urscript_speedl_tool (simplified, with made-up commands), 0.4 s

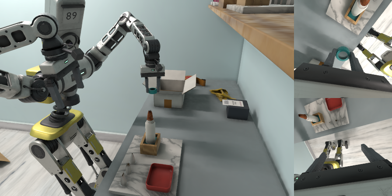R -245 259 620, 12 99 11, -24 13 -96, 110. L 19 393 971, 0 100 0, -100 0 -9, 41. Base. Camera 632, -1 41 91, 100 2 0

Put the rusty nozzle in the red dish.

right: speedl(in_tool([0.033, -0.081, -0.014, 0.59, 0.36, -0.21]), a=5)
right: rq_move(0)
left: speedl(in_tool([0.000, 0.000, 0.000, 0.00, 0.00, 0.00]), a=5)
left: rq_move(252)
set_base([0.000, 0.000, 0.000])
